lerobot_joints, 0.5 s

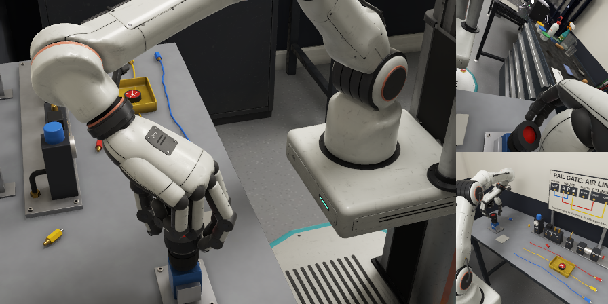R joints -23 33 67 -12 124 -166, 524 312 130, 1 1 -100, -83 56 0, 58, tips 21 26 176, 34 106 178, 9 106 178, -14 57 94, -30 55 85. Torso joints 361. Camera 677 1017 786, -25 -77 -59, -95 30 0
{"j1.pos": -23.4, "j2.pos": 32.8, "j3.pos": 67.4, "j4.pos": -12.1, "j5.pos": 124.0, "j6.pos": -166.4, "grip.pos": 43, "thumb_x.pos": 21.1, "thumb_y.pos": 26.2, "thumb_z.pos": 176.5, "index_x.pos": 33.8, "index_y.pos": 105.7, "index_z.pos": 177.6, "middle_x.pos": 9.3, "middle_y.pos": 106.3, "middle_z.pos": 177.9, "ring_x.pos": -13.9, "ring_y.pos": 57.4, "ring_z.pos": 94.2, "little_x.pos": -30.0, "little_y.pos": 55.4, "little_z.pos": 84.6, "t1.pos": 361.2}

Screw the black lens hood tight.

{"j1.pos": -23.4, "j2.pos": 33.2, "j3.pos": 67.0, "j4.pos": -12.5, "j5.pos": 124.6, "j6.pos": -166.2, "grip.pos": 35, "thumb_x.pos": 21.1, "thumb_y.pos": 32.4, "thumb_z.pos": 176.5, "index_x.pos": 33.8, "index_y.pos": 101.6, "index_z.pos": 177.6, "middle_x.pos": 9.3, "middle_y.pos": 99.4, "middle_z.pos": 177.9, "ring_x.pos": -13.9, "ring_y.pos": 57.4, "ring_z.pos": 94.1, "little_x.pos": -30.0, "little_y.pos": 55.5, "little_z.pos": 84.5, "t1.pos": 361.2}
